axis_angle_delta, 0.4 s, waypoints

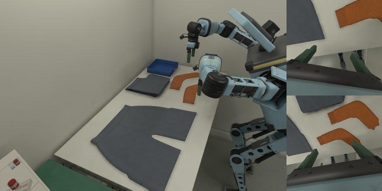R 553 -31 279, 0 0 -100, 0 -100 0, 110. L 399 158 157, 1 0 -100, -39 -92 -1, 110. Base. Camera 261 1300 839, 38 -75 -55, -90 -44 -2

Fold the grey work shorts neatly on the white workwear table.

right position: 0.0 0.0 0.0
left position: 0.0 0.0 0.0
base: 1.5 6.3 0.0
